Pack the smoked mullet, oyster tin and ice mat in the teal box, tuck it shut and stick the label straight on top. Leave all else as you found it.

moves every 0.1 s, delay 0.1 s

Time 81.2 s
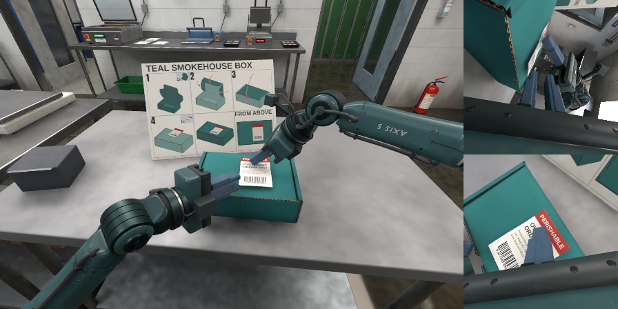C535 R514585362445579528545500589000e599544296 L497575334575518564503403524013e405608265 E505536

R500501498 L457473501e458472498
R499492495 L453478507500501500500e451463492
R498490485 L451483510500502499500e449456485
R497496474 L451485511500503499500e453454480
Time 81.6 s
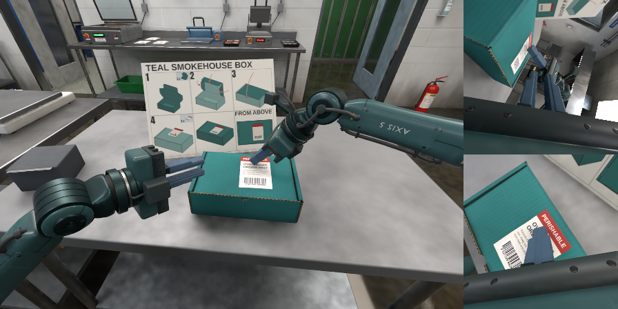C535 R513582359445579527545500589000e600543295 L479566335576518562504403524013e386593261 E505536

R499508475 L457488511
R499513487 L468491509500502500500
R500512497 L482495505
L492498502
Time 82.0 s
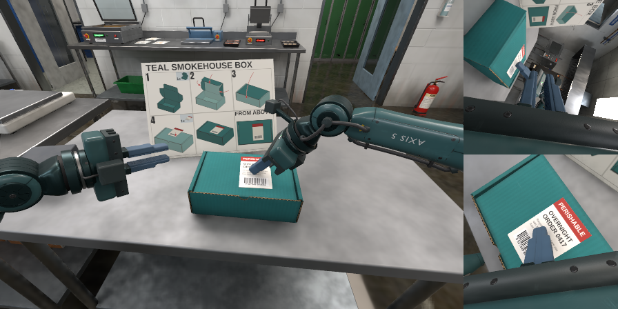C535 R513585353445578528545500589000e603543293 L465562339578518560505403524013e374580255 E505536

R500501497
R500492494
R498490485
R497496475
